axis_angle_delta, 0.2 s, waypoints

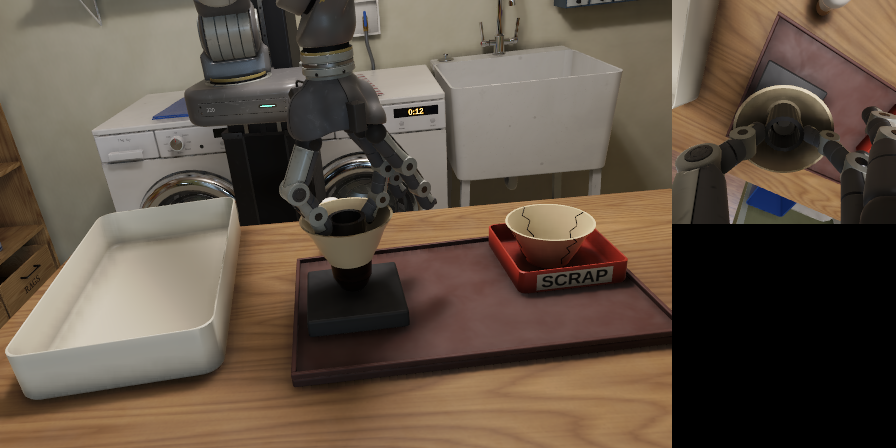R 621 325 150, 0 0 -100, -61 79 0, 42, tips 0 -34 175, 30 100 174, 0 31 178, -30 104 172. Camera 1251 458 440, -88 -21 -42, -17 98 -11

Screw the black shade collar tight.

position: 0.0 -0.1 0.0; rotation: 0.00 0.00 -1.00 26.5; gripper: 2.7; thumb: 0.0 1.6 -0.5; index: 0.0 -0.4 0.2; middle: 0.0 -2.3 -0.8; ring: 0.0 -0.3 0.1
